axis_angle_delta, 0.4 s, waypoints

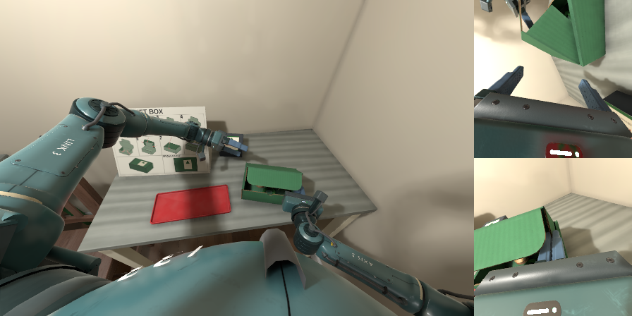R 488 -131 886, 97 0 -22, -1 -100 -6, 2. L 573 101 933, 4 -93 -36, 53 33 -78, 110. Base. Head 12 45. Camera 108 17 1366, 69 15 -71, 21 -98 0

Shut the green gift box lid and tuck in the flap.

right position: 0.0 0.0 -0.2; rotation: 0.12 0.95 -0.28 0.7; gripper: 0.0
left position: 0.3 -1.5 -2.1; rotation: -0.46 0.54 0.70 0.2
base: 0.0 0.0 0.0
head: 0.1 0.0
